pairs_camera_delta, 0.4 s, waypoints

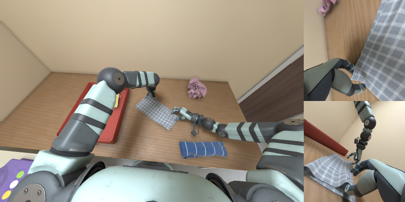R 152 94 676, -57 26 78, -51 -85 -9, 34, tips 13 16 105, 20 62 105, 5 63 105, -8 34 56. L -29 -37 769, -54 51 67, -60 32 -73, 35, tips 13 -16 105, 20 -63 105, 5 -63 105, -8 -34 56. Base. Head 5 55. Camera 639, 0 -57 -82

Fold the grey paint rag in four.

R: position x=+46 y=-16 z=+0 rotation rx=-0.3 ry=+0.2 rz=-0.5 grip=+1 thumb thumb_x=+0 thumb_y=+0 thumb_z=+0 index index_x=+0 index_y=+0 index_z=+0 middle middle_x=+0 middle_y=+0 middle_z=+0 ring ring_x=+0 ring_y=+0 ring_z=+0 | L: position x=+17 y=-40 z=+13 rotation rx=+0.1 ry=-0.2 rz=-0.5 grip=-1 thumb thumb_x=+0 thumb_y=+0 thumb_z=+0 index index_x=+0 index_y=+0 index_z=+0 middle middle_x=+0 middle_y=+0 middle_z=+0 ring ring_x=+0 ring_y=+0 ring_z=+0 | base forward=+0 left=+0 turn_left=+0.0
